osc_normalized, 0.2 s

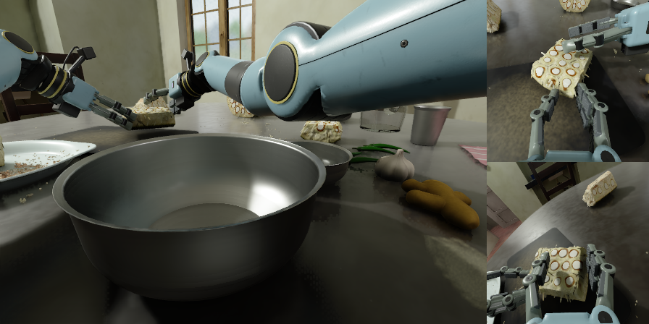R 895 -27 89, 76 53 -37, 43 -84 -33, 64. L 826 61 59, 50 -64 -58, -78 -63 2, 33. Camera 175 -30 156, 89 -31 -33, -33 -95 0

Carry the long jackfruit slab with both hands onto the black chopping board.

[-0.007, 0.115, -0.025, -0.007, -0.003, -0.027, -0.20, -0.003, 0.116, -0.020, 0.039, 0.009, -0.022, 0.38]
